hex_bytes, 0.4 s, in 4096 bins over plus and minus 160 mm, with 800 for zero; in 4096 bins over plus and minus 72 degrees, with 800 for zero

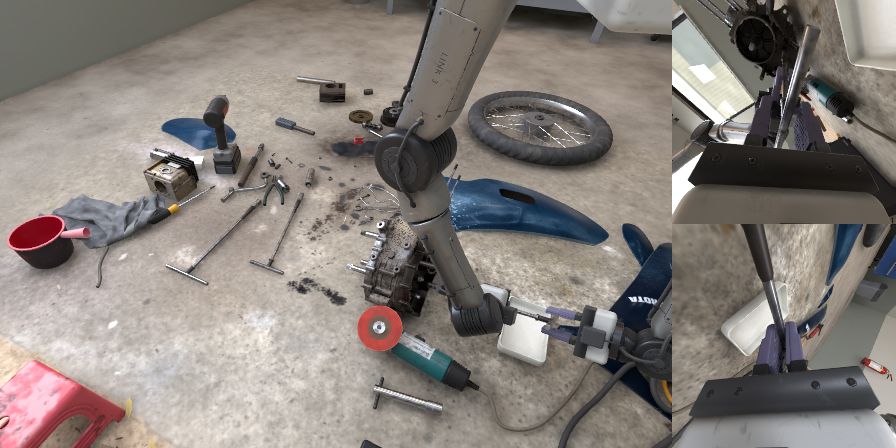R 359 718 514, 58 60 55, 20 -76 62, 8. L 442 691 458, -79 25 56, -19 76 -62, 30. Base. Camera 839, 0 68 74, 100 0 0

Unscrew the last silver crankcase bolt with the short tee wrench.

800800800800800800FFF8057FE66A7FA7FAA5FAE5800800800
